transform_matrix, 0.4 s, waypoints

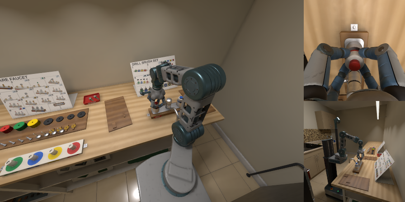R 488 -27 110, 0 0 -100, 72 -70 0, 34, tips 0 -26 156, 26 0 157, 0 27 157, -26 0 157. Base. Head -16 47. Camera 16 141 683, 65 -19 -73, -28 -96 0
matrix: 0.697 0.717 0.005 0.488 0.717 -0.697 -0.001 -0.027 0.003 0.004 -1.000 0.110; gripper: 0.034; thumb: 0.000 -0.026 0.156; index: 0.026 0.000 0.157; middle: 0.000 0.027 0.157; ring: -0.026 0.000 0.157
base: 0.000 0.000 0.000
head: -0.279 0.821

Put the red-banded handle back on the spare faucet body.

matrix: 0.730 0.684 -0.002 0.488 0.684 -0.730 0.002 -0.027 0.000 -0.003 -1.000 0.109; gripper: 0.041; thumb: 0.000 -0.031 0.156; index: 0.031 0.000 0.157; middle: 0.000 0.032 0.157; ring: -0.031 0.000 0.157
head: -0.277 0.820
